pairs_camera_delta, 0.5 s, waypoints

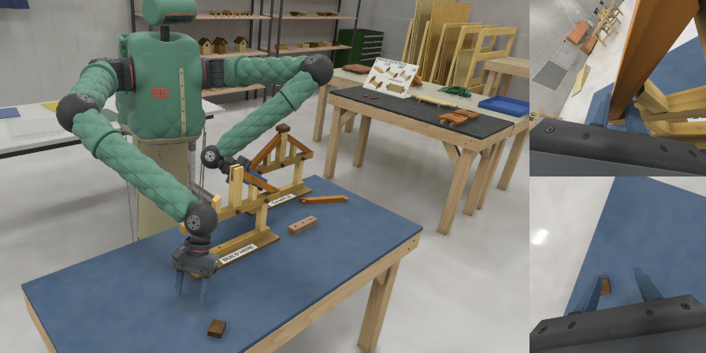R -196 316 1069, -15 98 12, -97 -17 17, 56. L -10 28 1474, 87 48 -8, -48 88 1, 24. Base. Camera 1651, 8 -90 -44

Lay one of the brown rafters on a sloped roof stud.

R: position x=+0 y=-1 z=+0 | L: position x=-2 y=+7 z=+5 rotation rx=+0.3 ry=-0.1 rz=-1.3 grip=-23 | base forward=+0 left=+0 turn_left=+0.0
